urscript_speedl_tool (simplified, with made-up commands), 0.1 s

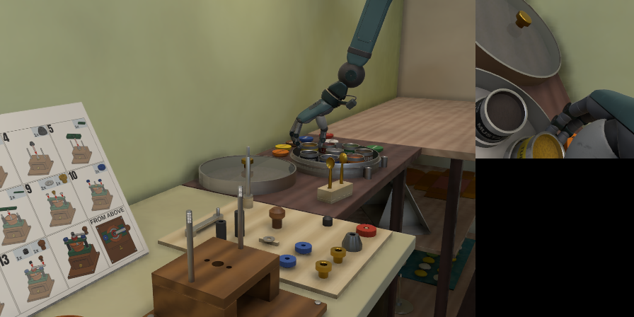R 212 333 1409, 2 99 14, -100 1 7, 44, tips 15 17 124, 24 76 125, 6 76 125. Base. Camera 1250, 0 26 97, 100 1 0

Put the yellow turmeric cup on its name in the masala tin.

speedl(in_tool([0.001, 0.000, 0.016, 0.00, 0.00, 0.00]), a=5)
rq_move(176)
set_thumb([0.000, 0.000, 0.000])
set_index([0.000, 0.000, 0.000])
set_middle([0.000, 0.000, 0.000])
set_base([0.000, 0.000, 0.00])
